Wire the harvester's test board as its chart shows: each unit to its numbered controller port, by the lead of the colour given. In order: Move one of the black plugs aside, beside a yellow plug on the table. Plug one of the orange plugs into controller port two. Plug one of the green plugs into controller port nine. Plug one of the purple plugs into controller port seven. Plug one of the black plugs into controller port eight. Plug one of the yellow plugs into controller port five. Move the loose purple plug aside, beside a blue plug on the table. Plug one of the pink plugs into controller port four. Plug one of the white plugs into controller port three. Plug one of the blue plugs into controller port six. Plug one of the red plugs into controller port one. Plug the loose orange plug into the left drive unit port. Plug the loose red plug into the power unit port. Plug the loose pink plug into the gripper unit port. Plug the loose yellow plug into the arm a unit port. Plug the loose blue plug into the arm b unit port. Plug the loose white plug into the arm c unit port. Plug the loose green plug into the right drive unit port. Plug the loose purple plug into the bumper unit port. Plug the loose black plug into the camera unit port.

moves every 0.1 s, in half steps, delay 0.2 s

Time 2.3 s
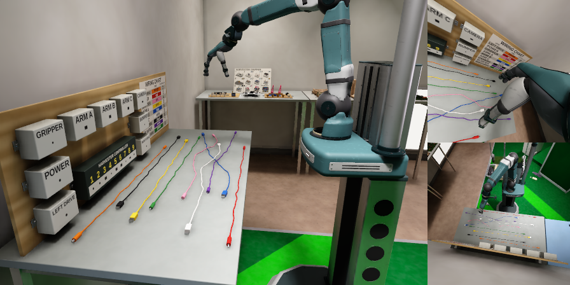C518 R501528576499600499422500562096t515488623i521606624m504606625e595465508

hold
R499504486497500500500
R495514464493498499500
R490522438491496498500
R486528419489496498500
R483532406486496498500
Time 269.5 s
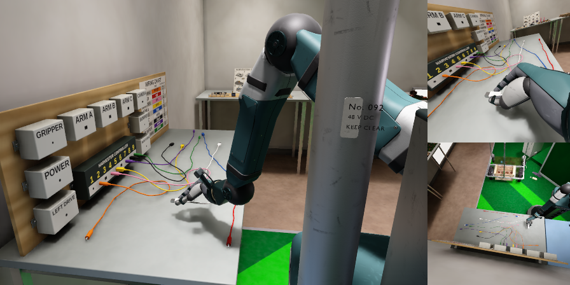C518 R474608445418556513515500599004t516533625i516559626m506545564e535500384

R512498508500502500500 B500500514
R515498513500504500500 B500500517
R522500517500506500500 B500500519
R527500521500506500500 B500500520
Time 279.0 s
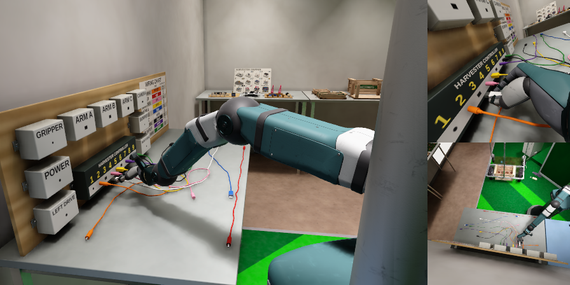C518 R418607479410544510511500599004t516532625i516559626m506545564e513536394

hold
hold
hold
hold
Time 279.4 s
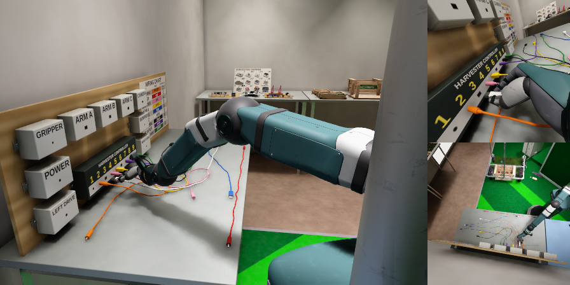C518 R418607479410544510511500599004t516532625i516559626m506545564e513536394

hold
hold
hold
hold
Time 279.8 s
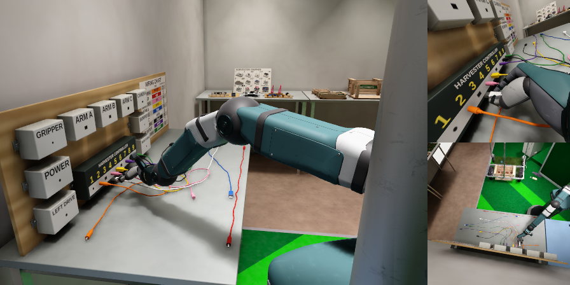C518 R418607479410544510511500599004t516532625i516559626m506545564e513536394

hold
hold
hold
hold
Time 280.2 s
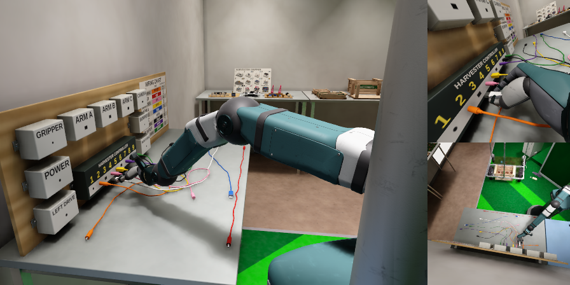C518 R418607479410544510511500599004t516532625i516559626m506545564e513536394

hold
hold
R483498501500498497500
R468496504500496497500
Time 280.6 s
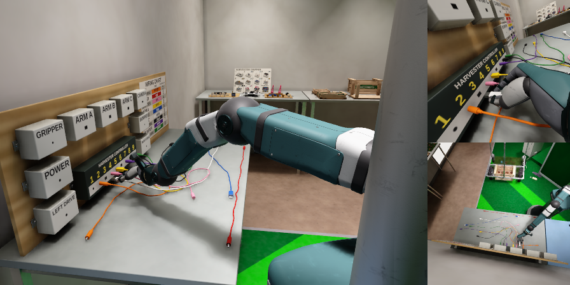C518 R418607479410544510511500599004t516532625i516559626m506545564e513536394

R470498504
R485500503t500509497
R492500503
R496502505
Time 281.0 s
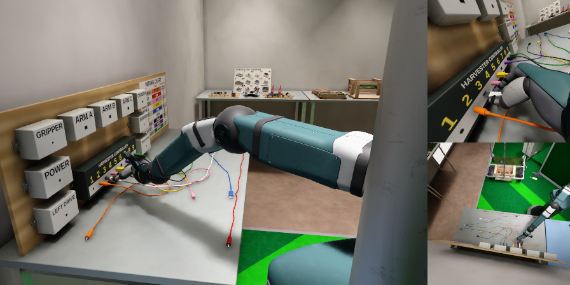C518 R412607480411545508509500600004t516532625i516559626m506545564e512541393

R498502506
Rt500508498i502490497
R497498500
R494498498
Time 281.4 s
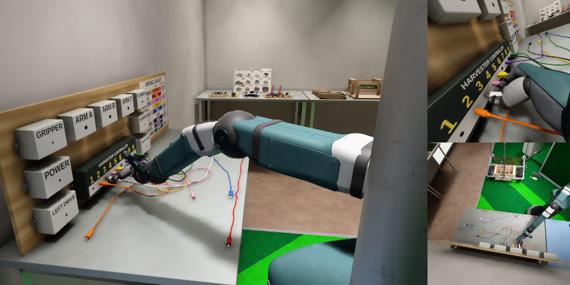C518 R411607481411545508509500600004t516533624i516559626m506545564e512543394

R495498496
Rt501510497i501489496
Rt501511497i502487496
R497500497500500500500t501513496i502486495m500500499
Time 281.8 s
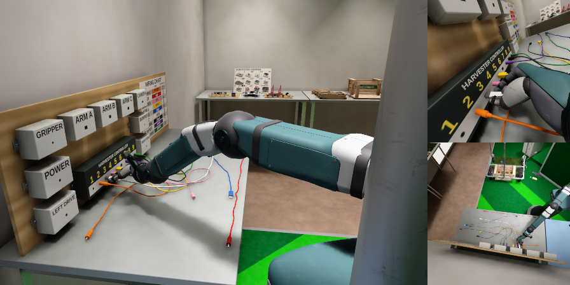C518 R411607481411545508509500600004t515532625i516559626m506545564e511543393

Rt502514496i503485495
R497498497t502517495i503482493
R497496495499496492500
R495492493499494483500
R494490492500494482500
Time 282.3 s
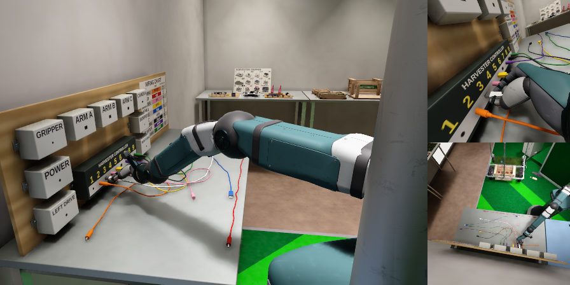C518 R411607481411545508509500600004t515533624i516558626m506545563e511543393

R492492491500494484500
R491496492
R490498494500498497500
R488500492
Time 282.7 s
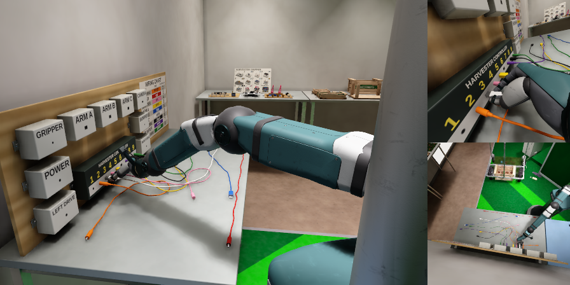C518 R411606480416555504505500600003t516533625i516559626m506545563e511541393

R487500494
R485500493500498500500
hold
hold
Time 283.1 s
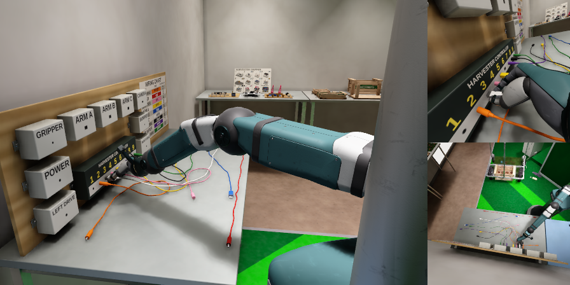C518 R410605480417556504504500600003t516534625i516559626m506545563e511542393

R495500496
R498500499500500500500t500512496i502485495
R500500500t500504499i501495499
Rt500499500i500501500
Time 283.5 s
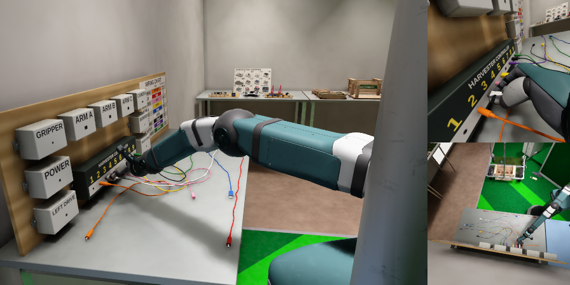C518 R410606480417556504504500600003t516534625i516559626m506545563e511542393

Rt500497500i500504500
Rt500495500i499505500
Rt500494500i499507499m500500502
Rt500498500i500504499m500499507
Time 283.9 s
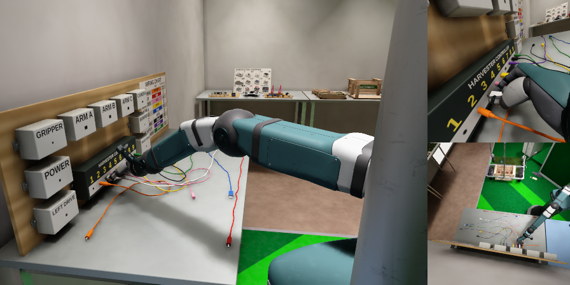C518 R410606480417556504504500600006t516532625i516561627m506545563e511542393

Ri500501499m500499505
R503500500
R513504498501504508500m500499504
R525506495501506514500
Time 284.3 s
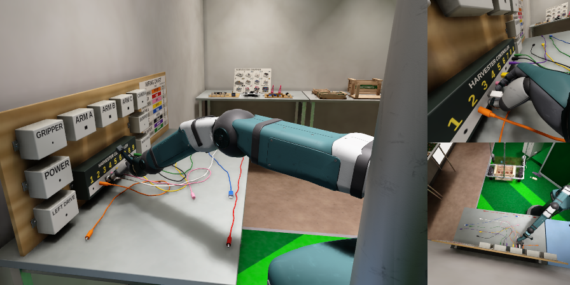C518 R410606480417556503504500600012t516528625i515566625m506544568e511542393

R531508492501506517500t499500500i500499500
R528506492501506517500m500500502
R517504496m500501502
R506500500500502503500
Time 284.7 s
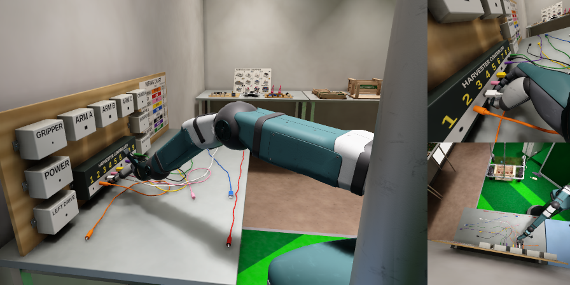C518 R414606479413548507508500600011t516528625i515566625m506542572e512538393

hold
Rt500506500i500495500m500501501
hold
Rt500506500i500495500
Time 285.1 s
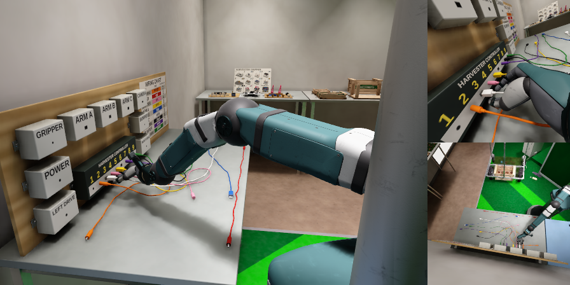C518 R416607479411545509510500600011t515528625i515565625m507543573e513537394

Rt500506500i501494500
Rt500505500i501495500
Rt500505500i501494500
Rt500506500i501494500
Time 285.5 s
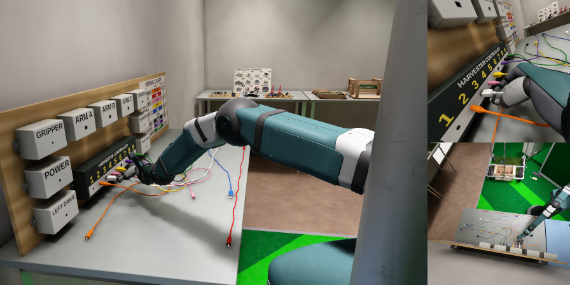C518 R416607479411545509510500600002t515535625i516560626m507544574e513537394

Rt500503499i500497499
Rt501511497i502489497m500500498
Rt502517494i503483494m500500497
Rt502519493i503481493m500500497
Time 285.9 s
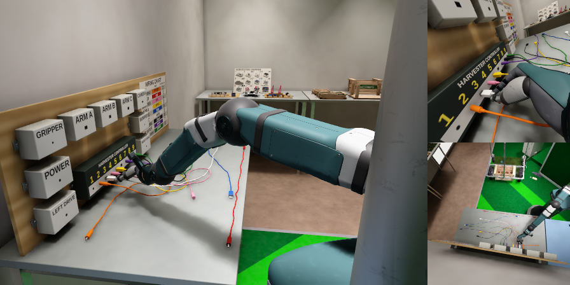C518 R416607479411545509510500600000t515538625i516556627m507544574e513537394

R496500502500500500500t502519493i503481492m500500497
R489500501m500500497
R484500500500498500500m500500497
R476496495i495485493m500500497
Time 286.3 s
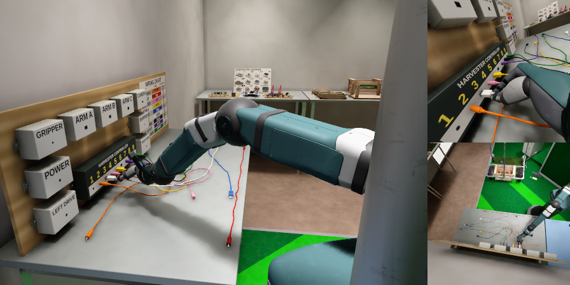C518 R416607479411545509510500600000t515540625i518555627m507544571e513537394

R468496482502496501500t502513495i493488495m500500497
R464500474502494501500m500500497
R466506476i498487494m500500497
R467506480m500500497
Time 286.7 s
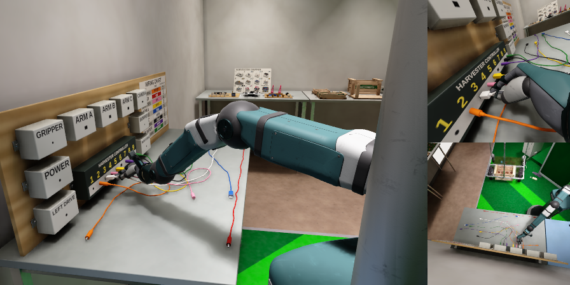C518 R415606480410544509510500600000t510548622i519550625m507544567e512538393

R470508482500496497500
R471510488m500501498
R471508491t509509497
R470504492
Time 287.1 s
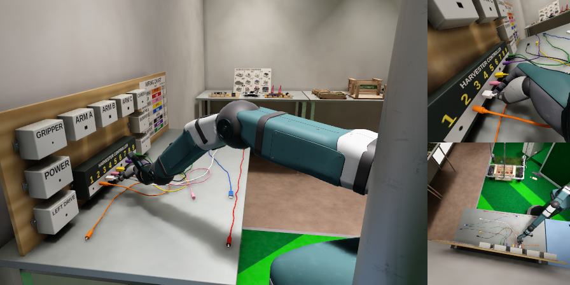C518 R415606479411544508509500600000t507549621i517550625m507545564e512539393

R471502491
R474500488
R475500489
R477502490500498500500
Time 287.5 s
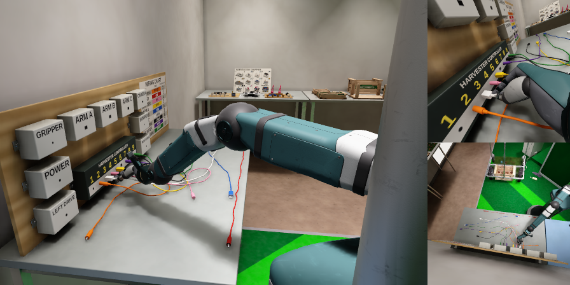C518 R414607479411545508509500600000t508548622i517549624m507546563e512539393

hold
hold
R475502483500496500500
R473502479
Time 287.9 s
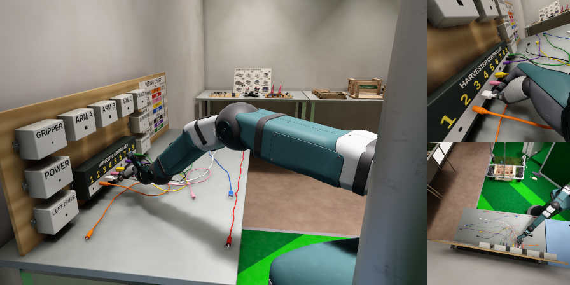C518 R414607479411544508509500600000t508548622i517549624m507546563e512539393

R474502478
R471502478
R472504481
R472506486
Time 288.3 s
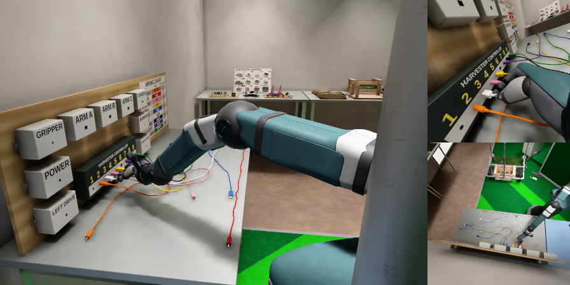C518 R414607478411544508509500600000t508548622i517551625m507546563e512538393

R472504489
R472502489
R472500489
R472498486
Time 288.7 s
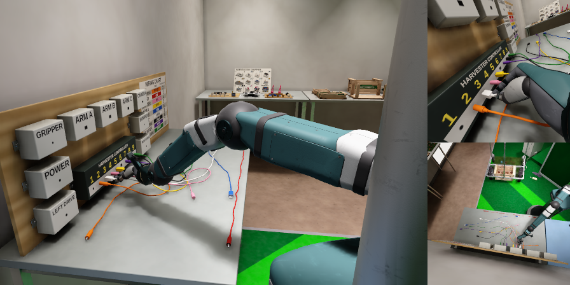C518 R414607479411544508509500600000t508548622i517550625m507546563e512539393

hold
R472502486
hold
hold
R470502482
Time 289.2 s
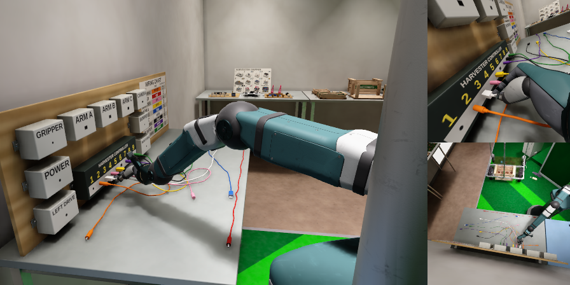C518 R414607479411544508509500600000t508548622i517550625m507546563e512539393

R470502477
R468502475
R468502475
R469506478501496498500
R469506484
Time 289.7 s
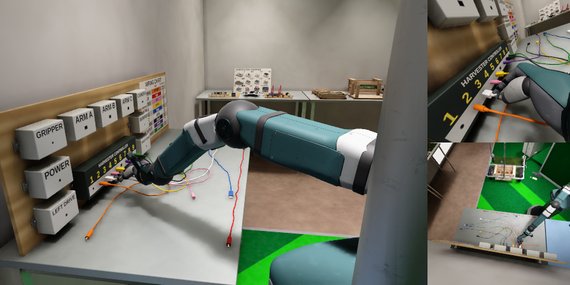C518 R414606478411544508509500600000t508549621i517551625m507546563e512538393

R469504487
R469502489
R469500487
R469498484
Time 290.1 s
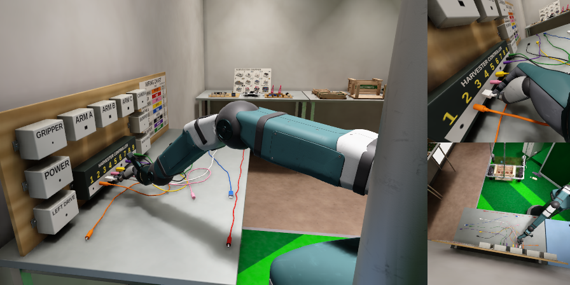C518 R414607478411544508509500600000t508549622i517550625m507546563e512538393

R469500484
R469502484
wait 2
R469502481
R469502478
R467502477
